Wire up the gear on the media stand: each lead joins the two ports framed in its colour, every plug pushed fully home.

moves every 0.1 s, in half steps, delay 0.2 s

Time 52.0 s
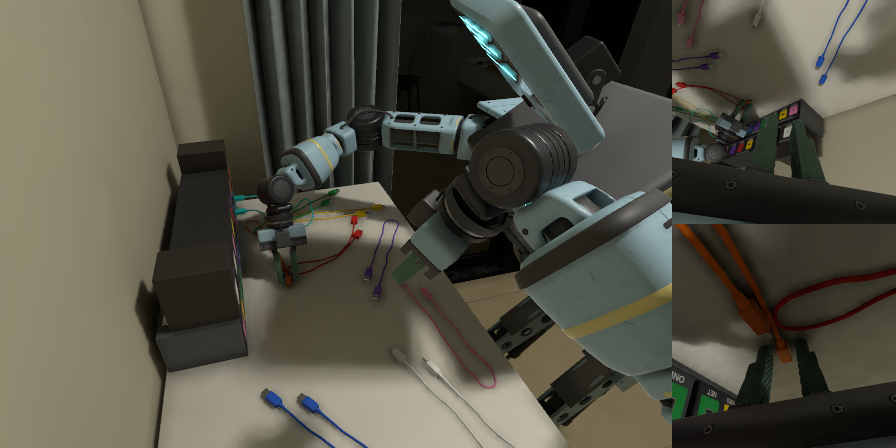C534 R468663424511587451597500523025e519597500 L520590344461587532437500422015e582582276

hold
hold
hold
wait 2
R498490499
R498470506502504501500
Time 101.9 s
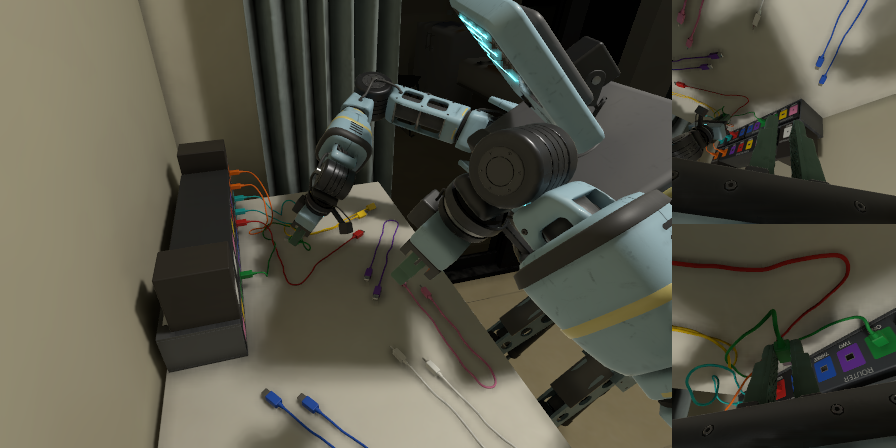C534 R472648442453587516468500405015e522578504 L520590344461587531437500422015e582582276

R479510406498450499500
R476518405500452500500
R472524408500458500500
R476530435500472500500
R480526465497486501500
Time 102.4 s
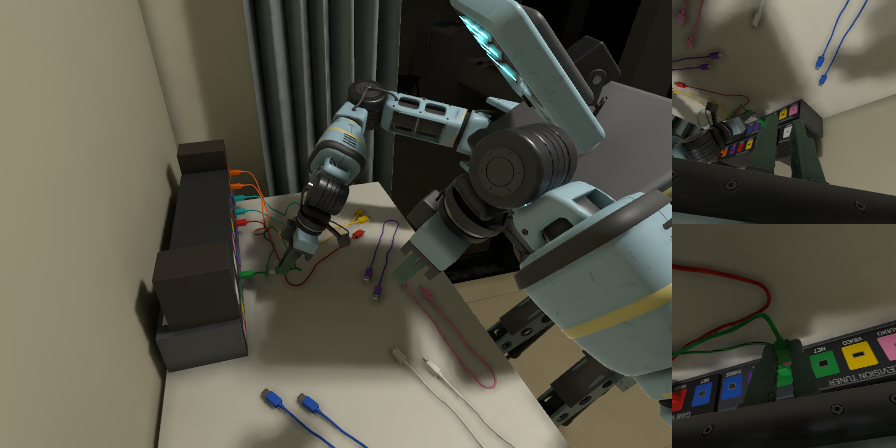C534 R466651417451587493514500401015e517580492 L520590344461587531437500422015e582582276

R490516489497494501500
hold
R500500500
Re501492494
hold
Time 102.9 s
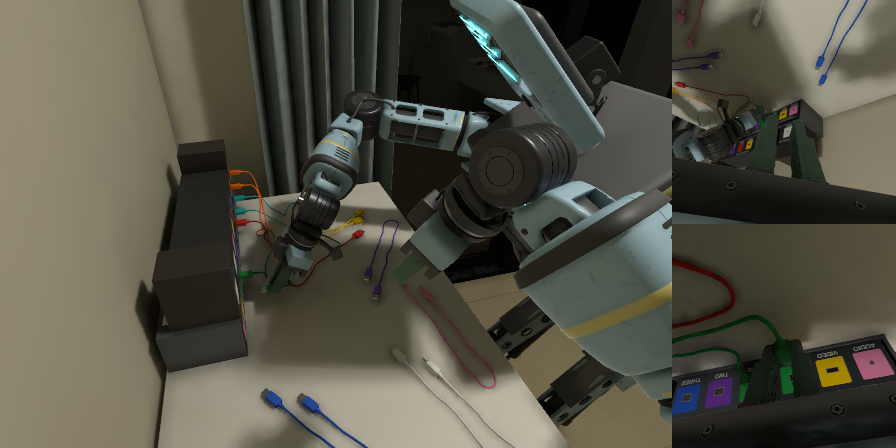C534 R462656410451586487524499403015e515584486 L520590344461587532437500422015e582582276

hold
hold
R488498497
R473496493
R463496491
